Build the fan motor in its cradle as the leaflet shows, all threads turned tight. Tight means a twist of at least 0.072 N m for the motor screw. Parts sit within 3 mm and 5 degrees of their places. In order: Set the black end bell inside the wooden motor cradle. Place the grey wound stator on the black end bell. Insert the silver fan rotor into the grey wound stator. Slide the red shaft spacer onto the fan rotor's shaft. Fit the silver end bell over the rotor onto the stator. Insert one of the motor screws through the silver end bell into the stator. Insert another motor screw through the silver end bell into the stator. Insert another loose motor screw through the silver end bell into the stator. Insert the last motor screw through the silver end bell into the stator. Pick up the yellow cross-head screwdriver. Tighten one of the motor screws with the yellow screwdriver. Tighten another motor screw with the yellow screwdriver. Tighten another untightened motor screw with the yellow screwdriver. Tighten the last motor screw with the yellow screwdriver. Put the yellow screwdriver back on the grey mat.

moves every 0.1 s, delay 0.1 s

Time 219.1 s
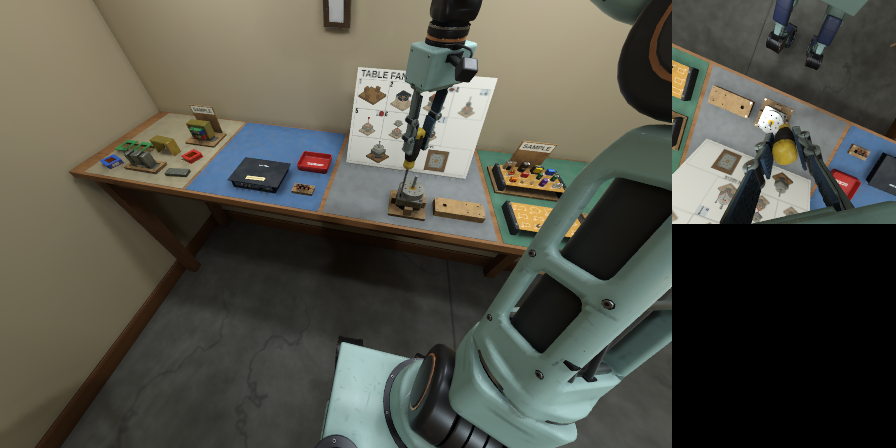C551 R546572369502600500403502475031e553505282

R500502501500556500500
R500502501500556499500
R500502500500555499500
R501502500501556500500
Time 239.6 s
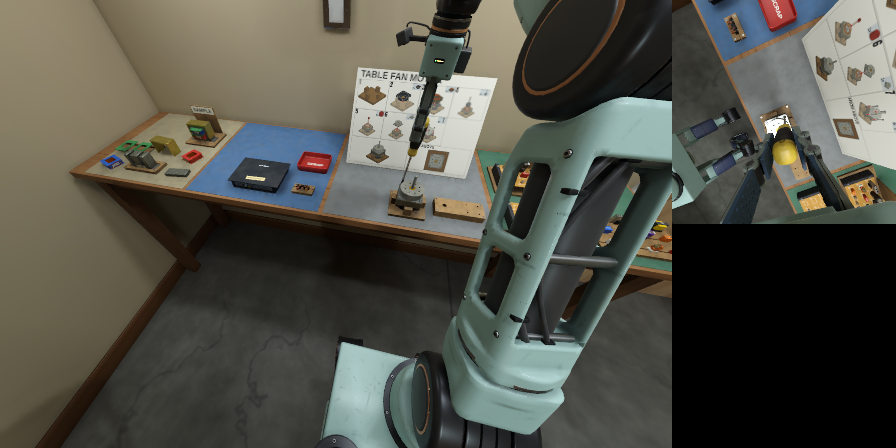C551 R550572383499600501553500585031e547510295

R500502500500552500500
R500502500500533500500
hold
hold
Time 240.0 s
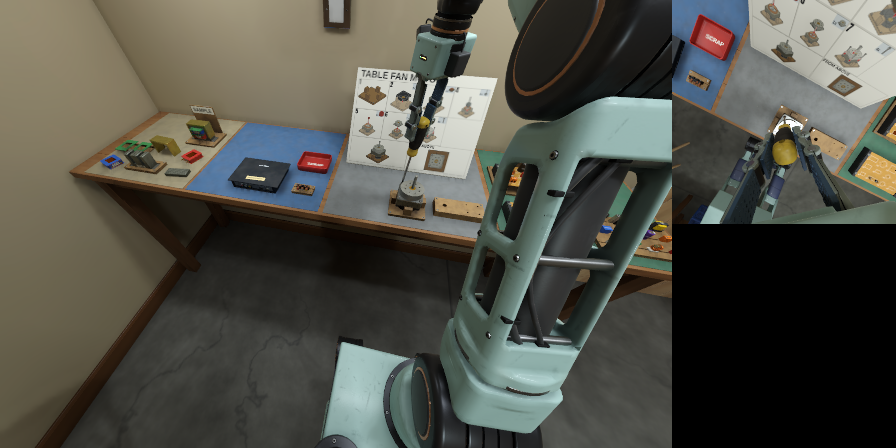C551 R550572383499600502587500550031e545510294

hold
R500499500500494499500
R500496500500484499500
R500495500499468499500
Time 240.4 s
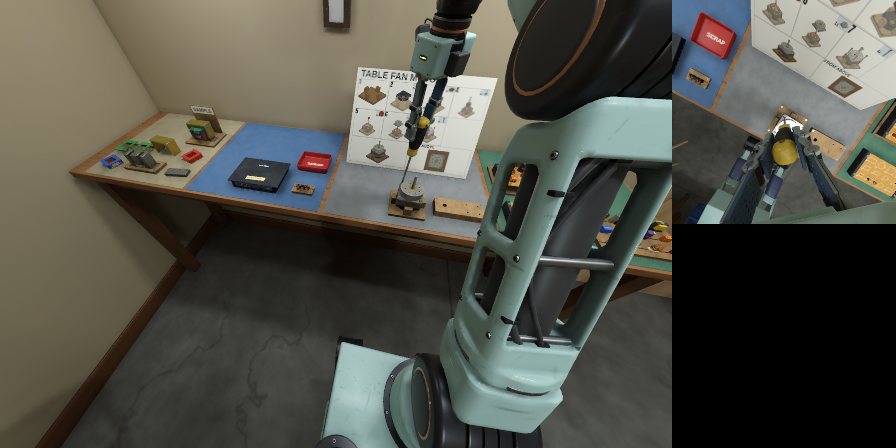C551 R550571383499600502581499559031e545510294

R500498500499454499500
R500500500499449500500
R500500500500447500500
R500500500500447500500
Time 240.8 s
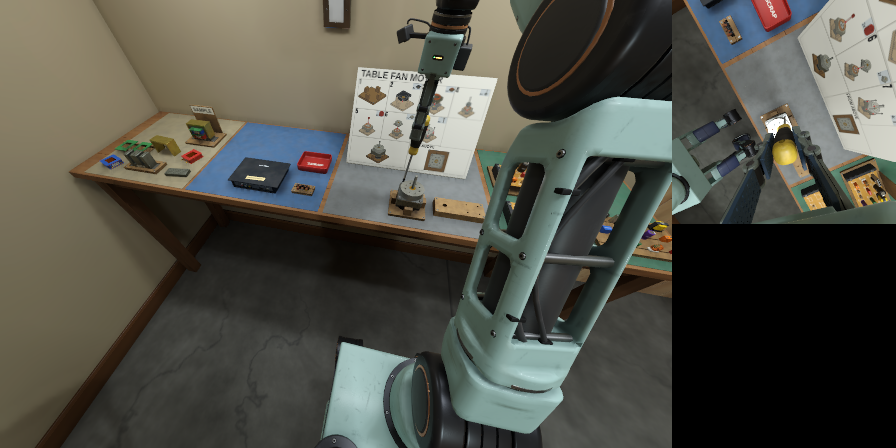C551 R550571383500600501521499598031e547511295

R500500500499446499500
R500499500499446499500
R499500500499446500500e509502501
R500500500500446500500
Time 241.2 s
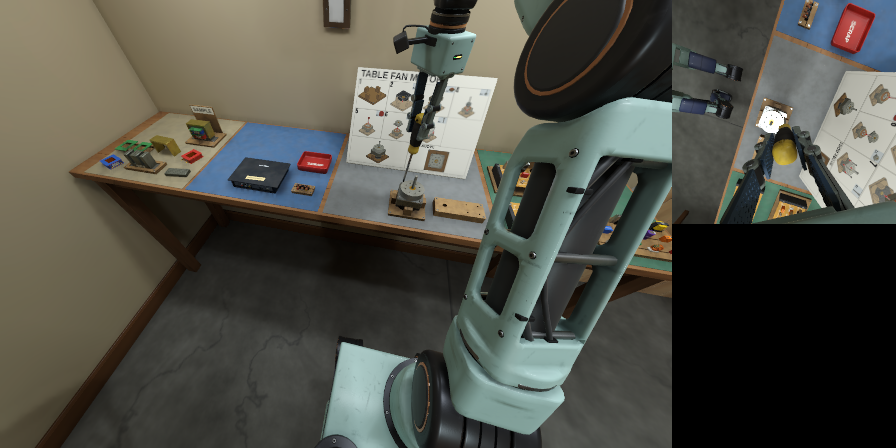C551 R550570383501600500444501583031e550511296

R501500500499446500500
R500500500499447499500
R500500500500446499500
R500500500500446500500
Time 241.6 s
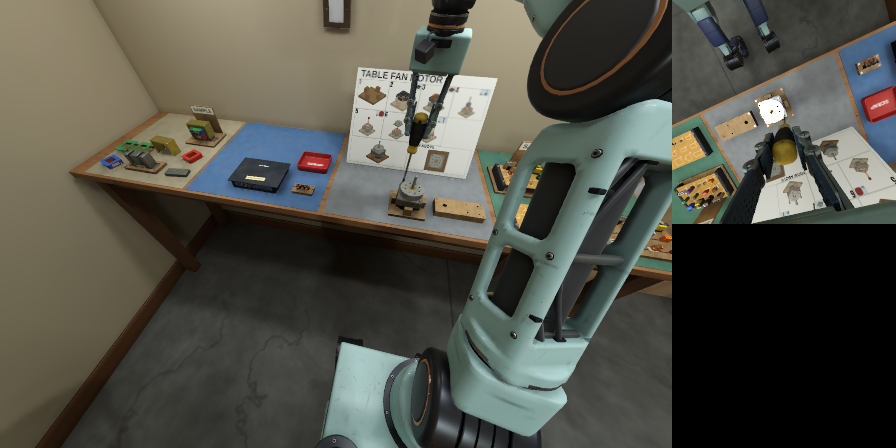C551 R550571383503600500401503517031e553512296

R500499500499446500500
R501500500499447499500
R500500500500447499500e510501498
R500500500500446500500
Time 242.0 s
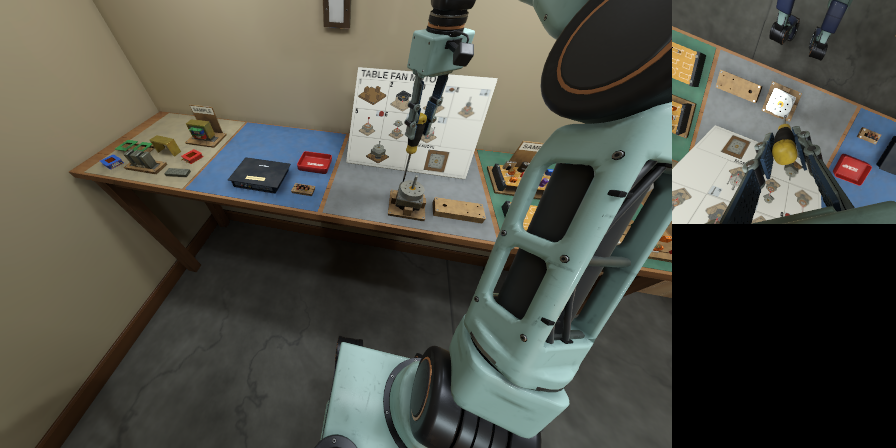C551 R550570383503600501420504441031e556512296

R500500500499446500500
R500500500499447500500
R500500500500447499500
R500500500500446499500
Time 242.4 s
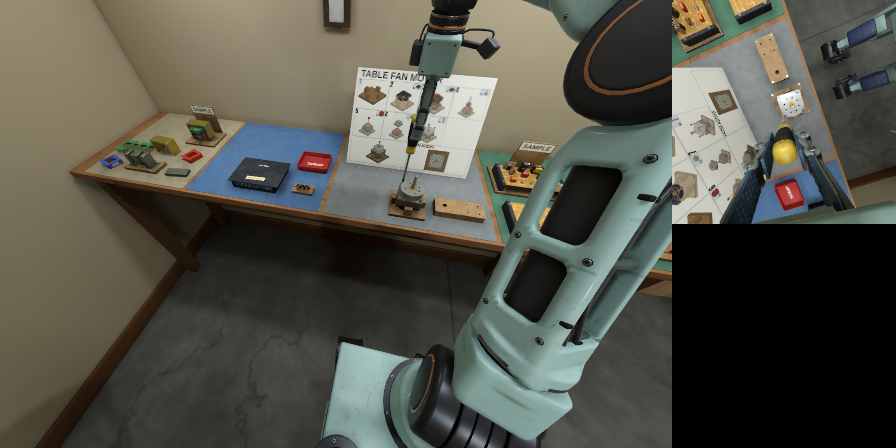C551 R550571383503600503488503401031e560513295

R499499500500447500500
R500500500499446500500
R500500499499450499500
R500501500500469500500
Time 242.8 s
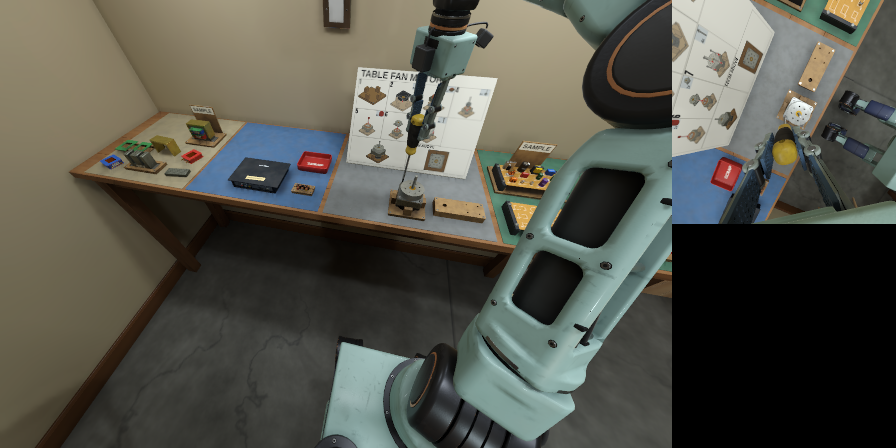C551 R550571383502600503561501421031e564514295

R500502500500489500500
R500504500
R500505500500504500500
R500504500500523500500
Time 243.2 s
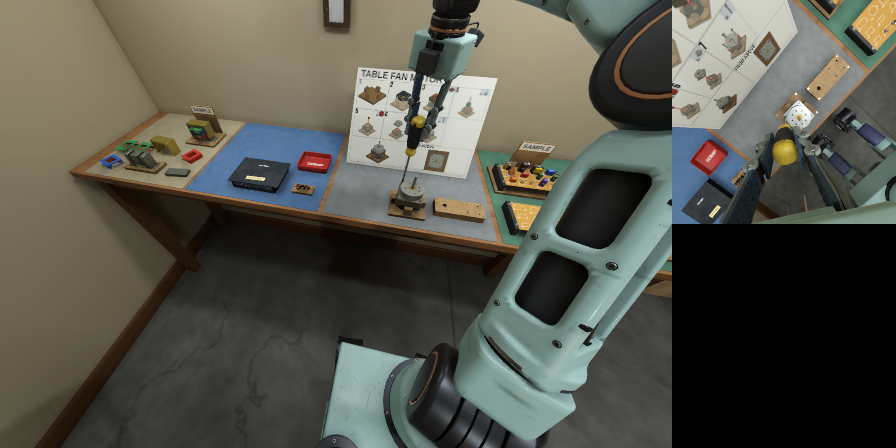C551 R550571383501600503568502426031e564514295

R500504500500544500500e494498499
R500504500500554500500
R501503500501556501500
R500503501500556500500
